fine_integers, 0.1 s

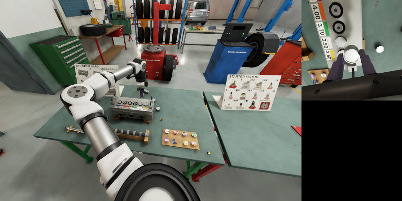R 804 155 1000, 2 -1 -100, 99 14 2, 34. Base. Camera 251 12 1478, 71 10 -69, 14 -99 0
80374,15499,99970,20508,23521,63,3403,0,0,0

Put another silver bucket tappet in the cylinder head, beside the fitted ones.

78260,19201,97966,21626,22522,49,44,-22,-17,-1
